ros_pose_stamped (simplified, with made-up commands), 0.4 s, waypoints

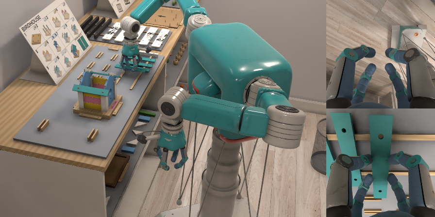R 283 -498 56, 0 0 -100, 98 21 0, 36, tips 0 -25 123, 25 0 122, 0 24 123, -26 0 122. L 387 359 216, 0 0 -100, 70 -72 0, 26, tips 0 19 123, 20 0 123, 0 -20 123, -20 0 124. Base. Camera 743 1270 1083, -28 -78 -57, -95 31 4
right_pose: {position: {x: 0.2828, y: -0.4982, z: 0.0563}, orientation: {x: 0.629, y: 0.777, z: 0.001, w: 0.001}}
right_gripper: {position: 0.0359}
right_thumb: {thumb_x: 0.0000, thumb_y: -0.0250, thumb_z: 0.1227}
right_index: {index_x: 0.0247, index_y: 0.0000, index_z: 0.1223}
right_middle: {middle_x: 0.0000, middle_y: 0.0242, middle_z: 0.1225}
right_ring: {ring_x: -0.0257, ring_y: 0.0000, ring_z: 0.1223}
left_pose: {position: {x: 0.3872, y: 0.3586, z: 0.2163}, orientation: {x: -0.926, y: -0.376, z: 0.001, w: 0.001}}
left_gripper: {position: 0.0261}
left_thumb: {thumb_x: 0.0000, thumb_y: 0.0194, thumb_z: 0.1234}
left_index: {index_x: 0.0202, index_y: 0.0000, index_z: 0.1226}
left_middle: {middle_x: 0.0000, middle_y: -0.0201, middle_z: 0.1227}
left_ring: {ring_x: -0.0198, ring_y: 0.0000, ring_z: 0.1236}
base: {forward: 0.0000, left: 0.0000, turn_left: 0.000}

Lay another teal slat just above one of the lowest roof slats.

right_pose: {position: {x: 0.3511, y: -0.4189, z: 0.1661}, orientation: {x: 0.628, y: 0.776, z: -0.060, w: 0.005}}
right_gripper: {position: 0.0211}
right_thumb: {thumb_x: 0.0000, thumb_y: -0.0152, thumb_z: 0.1195}
right_index: {index_x: 0.0121, index_y: 0.0000, index_z: 0.1175}
right_middle: {middle_x: 0.0000, middle_y: 0.0113, middle_z: 0.1175}
right_ring: {ring_x: -0.0121, ring_y: 0.0000, ring_z: 0.1172}
left_pose: {position: {x: 0.3873, y: 0.3588, z: 0.2163}, orientation: {x: -0.926, y: -0.376, z: 0.001, w: 0.001}}
left_gripper: {position: 0.0262}
left_index: {index_x: 0.0203, index_y: 0.0000, index_z: 0.1226}
left_middle: {middle_x: 0.0000, middle_y: -0.0210, middle_z: 0.1232}
left_ring: {ring_x: -0.0202, ring_y: 0.0000, ring_z: 0.1234}
